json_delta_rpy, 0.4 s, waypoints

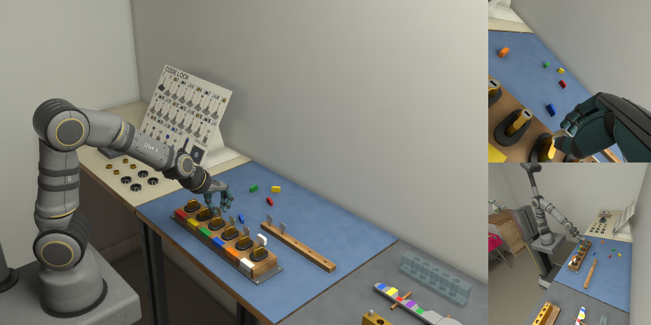R 479 -8 88, 9 -2 -100, 99 -8 9, 12, tips 12 27 105, 18 52 106, 3 52 105. Base. Camera -201 -900 823, 58 67 -47, 76 -65 1

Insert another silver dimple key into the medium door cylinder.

{"arm": {"position": {"x": 1.1, "y": -0.3, "z": 28.3}, "thumb": {"thumb_x": 0.0, "thumb_y": 0.2, "thumb_z": 0.1}, "index": {"index_x": 0.0, "index_y": 0.1, "index_z": 0.0}, "middle": {"middle_x": 0.0, "middle_y": -0.7, "middle_z": 0.0}}, "base": {"forward": 0.1, "left": 0.0, "turn_left": 0.0}}
